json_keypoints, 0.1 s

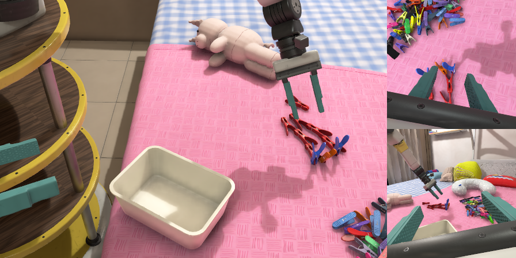R 516 -13 881, 23 97 -7, 95 -21 22, 110. L 562 642 647, 58 -16 -80, -63 -71 -31, 52. Camera 952 -124 1298, -55 51 -66, 68 73 0
{"right": {"points": [488.7, -129.7, 889.5, 453.9, 0.3, 866.7, 577.9, -26.6, 894.9]}, "left": {"points": [491.9, 661.2, 742.1, 539.1, 615.9, 635.2, 584.4, 667.2, 657.8]}}

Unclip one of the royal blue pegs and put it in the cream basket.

{"right": {"points": [488.6, -129.6, 889.3, 453.8, 0.4, 866.6, 577.8, -26.5, 895.0]}, "left": {"points": [514.6, 658.2, 722.5, 557.5, 618.0, 611.8, 603.7, 668.3, 635.0]}}
